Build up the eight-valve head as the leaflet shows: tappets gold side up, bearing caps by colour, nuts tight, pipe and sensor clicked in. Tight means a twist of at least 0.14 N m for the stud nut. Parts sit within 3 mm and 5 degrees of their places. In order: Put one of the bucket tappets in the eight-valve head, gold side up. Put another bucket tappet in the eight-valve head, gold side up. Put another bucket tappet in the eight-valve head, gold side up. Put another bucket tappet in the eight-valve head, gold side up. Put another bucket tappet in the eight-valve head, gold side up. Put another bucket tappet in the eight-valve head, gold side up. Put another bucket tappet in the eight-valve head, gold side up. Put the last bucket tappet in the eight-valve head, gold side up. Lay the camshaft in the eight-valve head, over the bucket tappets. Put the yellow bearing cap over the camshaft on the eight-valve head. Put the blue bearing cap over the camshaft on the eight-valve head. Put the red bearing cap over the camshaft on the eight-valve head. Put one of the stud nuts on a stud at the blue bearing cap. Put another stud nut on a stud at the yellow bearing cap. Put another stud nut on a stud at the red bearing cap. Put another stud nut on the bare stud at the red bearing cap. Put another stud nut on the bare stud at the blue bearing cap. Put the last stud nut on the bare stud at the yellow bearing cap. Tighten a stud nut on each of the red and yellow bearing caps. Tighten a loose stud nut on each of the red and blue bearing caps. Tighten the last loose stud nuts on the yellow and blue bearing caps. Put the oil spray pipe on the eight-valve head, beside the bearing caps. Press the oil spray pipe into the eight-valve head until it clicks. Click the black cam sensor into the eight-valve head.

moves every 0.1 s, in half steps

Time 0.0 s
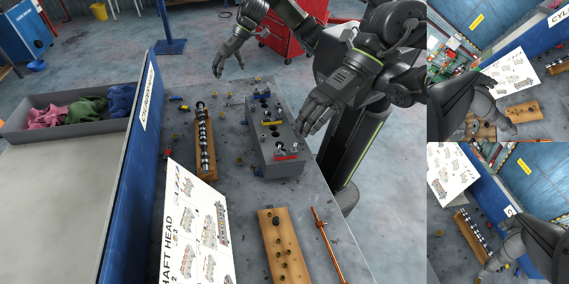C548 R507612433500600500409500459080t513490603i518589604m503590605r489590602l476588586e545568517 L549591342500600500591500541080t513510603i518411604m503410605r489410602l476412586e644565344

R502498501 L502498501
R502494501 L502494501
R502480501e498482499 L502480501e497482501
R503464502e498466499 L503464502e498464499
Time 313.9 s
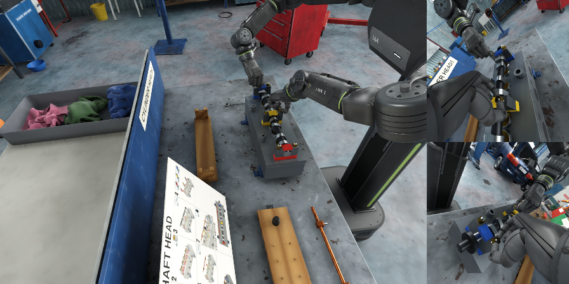C548 R535651464500600500544500410004t514527591i515550591m505537562r491534555l482533550e578582525 L551651421500600500554500416003t515473589i517451590m505463561r492466554l482467549e586582334

R501500503502624501500t503520487i504482486m500500497 L502500501500582500500t503477486i503519485m500500497l501500498
R501498506499638502500t504522486i505480485r500500497l501500498 L501498503500590500500t505477486i501521485m500500497r500500498l501500498
R504498505497628501500t503520487i505480486m500500497l501501498e530438537 L499498502502584501500t505478487i503521486r500500498e492514516
R506498502494610501500t502519489i504481488r500500498e517442518 L499500502504576501500t504480488i504519487m500500497r500500498l500500498
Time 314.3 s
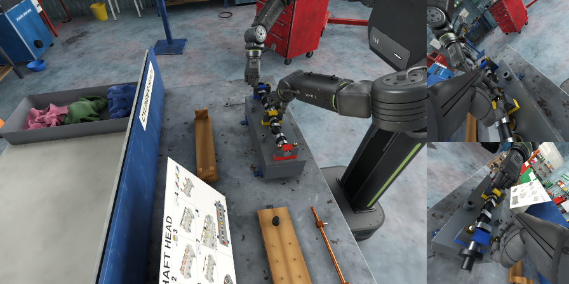C548 R534651464499600503475503403002t515529590i515550591m505537559r492534552l482533548e584575534 L552651421500600499511499401002t515472590i516450591m505463557r492466552l483467547e584579337

R507498500493596500500t502516490i504483489m500500497r500500498l500500498e517480518 L501500503504568501500t502484490i503516489r500500498l500500498
R508500498496598499500t501514492i503485491r500500498l500500498e523530523 L501500503503568499500t501489494i502512493m500500498r500500498l500500498e495524518
R508500498497612501500t501510494i502488493m500500497r500500498 L502500504500576500500t501492496i502508495m500500498r500500498l500500498e483538544
R504498501499628502500t502506497i502491496r500500498l500501498 L504500505500586500500t500496498i500505497m500500498r500500498l500499498
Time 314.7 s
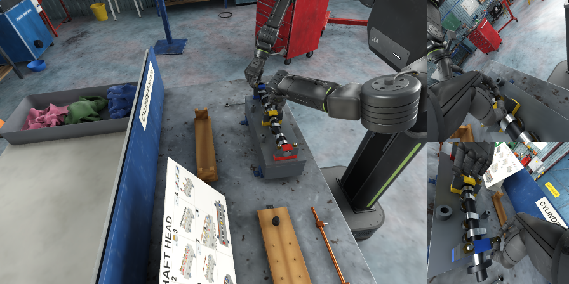C548 R535652465502600502428503431001t513530589i518550592m506537556r492534550l482534545e588576537 L551651421500600500472500404002t516472590i518451591m505463555r492466549l482467545e582584341

R502496501498640506500t503504499i499492496m500500498r500501498 L505500503500594500500t500497499i498504498m500499498r500499498
R497492501499630509500t502502500i496497499r500500499l500500499e468542462 L504500501501586498500t500498499i500502499m500500499r500500499e474518572
R498492503500596507500t500501500i501500500m500500501r500500501l500499501e466522461 L504500501501564498500t500499500i502500500m500500501r500500501l500501501
R498494503499534504500t499500499i502501499 L502498501498518499500t500501500i502499500l500501501e490492522
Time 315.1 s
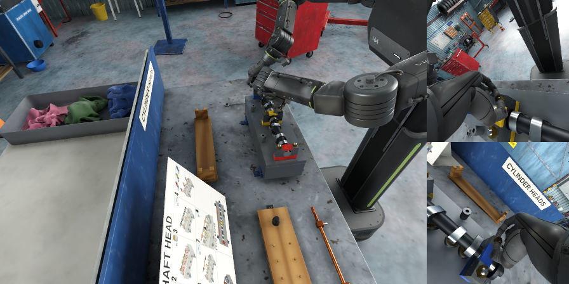C548 R535652465501600500400501493002t514529590i517550592m506537554r492534549l482534544e585583534 L551651421500600501432501427004t516473590i516451591m505463553r492466548l482467544e578587351

R499496502501460503500t499499499i501501499 L503500499498454499500i501499500
R501498498500402500500t500499499i501502500 L501500498497400501500t499502500i500498500e525474430
R502498497500368500500t500498499i501503500 L502498497500370500500t499502500i500497500
R502496497499362502500t500496500i500504500m500500501r500500501l500500501e503430507 L502496497502364501500t499504500i500496500e523470441
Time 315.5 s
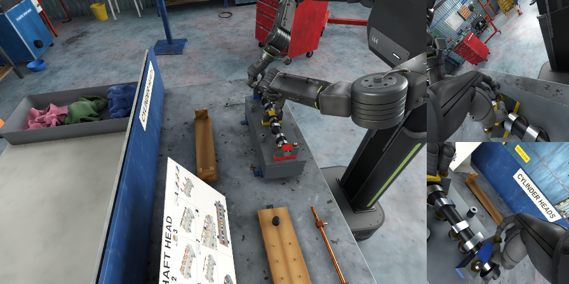C548 R535652465502600502409503458005t513527589i519553592m506537555r492534550l482533545e587580537 L551652421500600498465498406007t516475590i517448591m505463554r492466549l482467544e581584344

R498494499495376504500t500497500i500504500e494444498 L502496497504376501500t500503500m500500501r500500501l500500501e515422460
R490490501496394507500t501498501i498502500m500500503r500500502e492466494 L504496498506392502500t500501500i499497500m500501504r500500503l500500502e506418484
R488492499494404506500i497501500m500500505r500500503l501500501e490490493 L508496498506404499500i498498500m500501506l500500503e508460484
R492494497495396504500i497500500m500500505l500500502e488506485 L511498502506396499500t499499500m500500505l501501502e521544468
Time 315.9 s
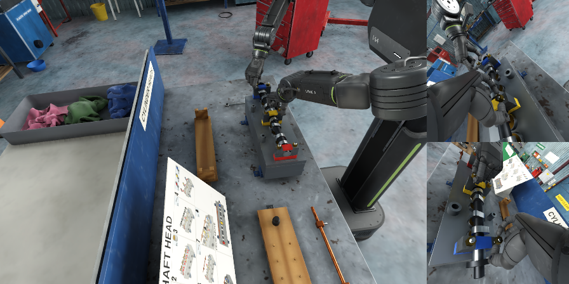C548 R535652465501600502448502415010t513523589i518556592m506537557r492534551l482533546e586573536 L551652420499600498522498403011t515478590i517445591m505464557r492466551l482467546e583573338

R497494493496380502500t501500501i497499500m500500504r500500504l501499504e477572470 L506496499504382501500i498500500m500500505r500500504l500500504e526594472
R503494488496364499500t501504501i499495500 L498494496504362505500t499495500i499504500
R506496492496354499500 L493492496503352507500t500495500l500499502e500592529
R508496496494378498500t500504500i500495500 L492492497503374507500i500504500e488562543
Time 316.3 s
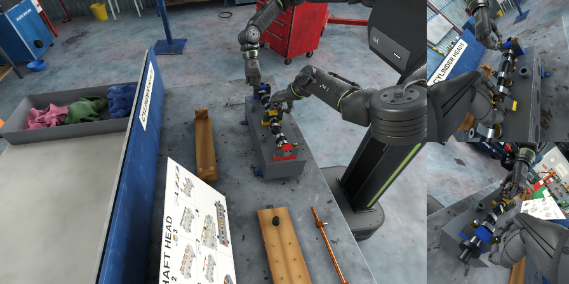C548 R534651464500600502511502401007t514525591i515553592m506537562r492534556l482532550e581583530 L552652420502600498576497436007t514475590i515446591m505464562r492466555l482468550e586588336

R507496497496416499500 L496492499503414507500i500499500e483528539
R506496499498460499500t500504497i501494497r500500499l500500499 Lt500501500i500499500e488508526
R503498499500492500500t502514491i503485490m500500498r500500497l500500498 L501496498501490503500t500495497i501507497m500499499r500500499
R503498499502536501500t503523484i505479482m500500497 L503498499500536500500t502484490i503517490m500500498r500500498l500500498
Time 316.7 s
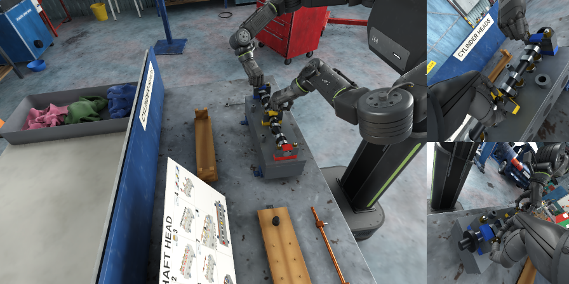C548 R535651464500600499553499415003t514528590i516550591m506537562r492534555l482532549e577585523 L551651420500600500597500477005t514474590i515448591m505464562r492466555l482467550e584591341

R502498501502584501500t503521486i504480484l501500498e535486552 L502500501498584499500t504476483i506523483m500500497r500500497e512458465
R502498501502618501500t502521488i504480486m500500497r500500498l501500498 L502500501498618499500t504476484i505520486m500500497l501500498
R502498504500634500500t502518489i504481488r500500498 L504500501500634500500i504520486m500500497r500500498l501499498
R502498504497632501500t501515492i503484491m500500497r500500498l500500498e540452551 L504500501502630501500t504477485i504520487m500500497r500500498
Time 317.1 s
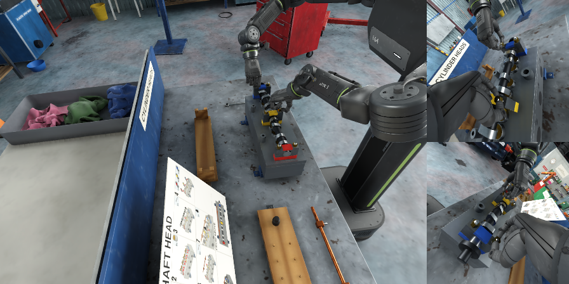C548 R534651464499600502503502400002t516529590i515550591m506537558r492534552l483532547e583582533 L552651421502600498571498430002t514472590i515450590m505463559r492466552l483467547e585583336

R503498502497618501500t500511494i502487493r500500498l500500498 L500500500503616502500t504480486i504519488r500500498l500500498
R504498501494606501500t499508496i502490495m500500497r500500498e520464523 L497500501503602502500t504484490i503516491m500500497r500500498l500500498e482460524
R507498500494600501500t498505497i500493496r500500498l500501498 L494500501503596502500t504488493i502513493r499500498
R508498498494604501500t498504498i498494497m500500498r500500498 L496498502503604502500t503491495i501509495m500500498r499500498l500500498
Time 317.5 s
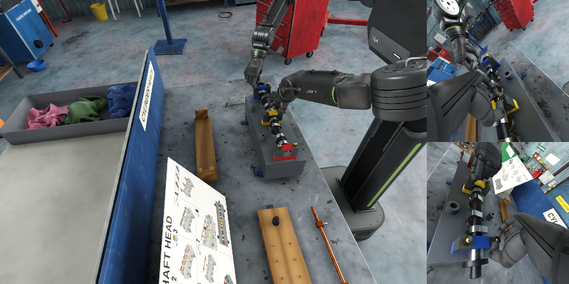C548 R534651465500600502449502414002t516529590i517550592m506537555r492534550l483533545e587576537 L552651421501600498523498403002t514472590i516450591m505464556r492466550l482466545e583575338

R506498499496612502500m500501498r500501498 L501498503504612501500t502493496i500508496m500500498r500499498e486566536
R503498499498626503500t500505498i502491496l500501499 L502498504506626499500t501494497i500507497m500499498l500499498
R500496500498636506500t501505498 L504498505504636498500t500495498i501506498r500499499l500499499
R502494501498616506500t500502499i500496498 L505498503504614498500t500498499i501503499m500500501
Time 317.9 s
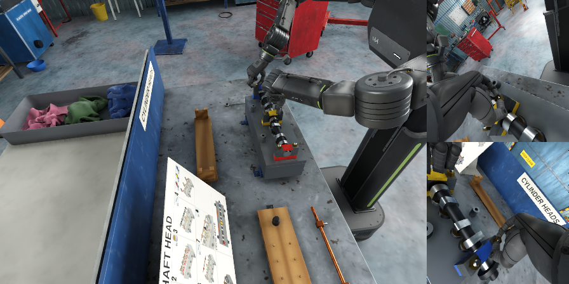C548 R535652465502600502405502469002t515529590i516550592m506538553r492534548l482534543e587582536 L551651421499600498453498412003t516472590i515450591m505463553r492465548l482466543e580584346

R502494501498576506500t499500500i499501500m500499501r500499501l500499501e475520469 L505496503504574498500t499500500i500499500r500501501l500501501e479516560
R501496498498504503500t500499500i499502500 L503498502501502498500t500501500r500501501
R501498498499434502500t500499499i500503500 L502498501501434498500t499502500i499498500e516486455
R502498497500386500500t500498499i500504500 L501498498500388500500t499502500i499497500
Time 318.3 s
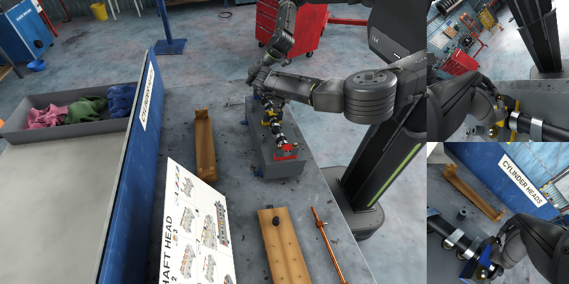C548 R535651465501600501401501486005t514526590i515552592m506537554r492534549l482533544e586584535 L551651421500600499440499420005t516474590i515449591m505463554r492466549l482467544e579585349

R502498497498364499500t500497500i500504500e518446527 L502498497502368501500t499503500i499496500e528452425
R502494497496372502500m500500501e497430505 L502496497503374499500t500503500i500497500
R497492498494392506500m500500504r500500503l500500502e491446499 L504496498504392501500t500502500m500500502r500500502l500500501e506408480
R491490499494412506500m500500505l500500503e484470487 L504496498504410501500i500499500m500500505r500500503l500500503
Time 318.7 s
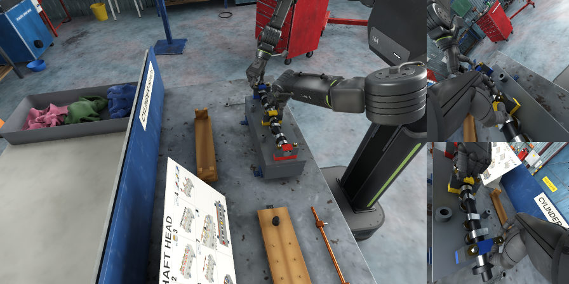C548 R536652464502600502434503425010t514524590i515556592m506537555r492533550l482533545e588575537 L551652421499600498504498400010t515477590i515445591m505463555r492466549l482467544e582576340

R491492499495422504500m500500505r500499503l501499503e489514491 L506496499506420499500m500500505r500501503e497434508
R496494499498416503500m500500504r500500502l501499502e491538489 L509496501504416498500t499500500m500500505r500499504e510520478
R502496497497398501500m500500503r500500502l500500501e495536489 L509498501504400498500r500499503l500500501e523590458
R504496493497378501500t500503501i500496500m500500502r499501503l500501503 L499496497503378502500t499496501i500503501m500500502r500499503l501501503e521612468
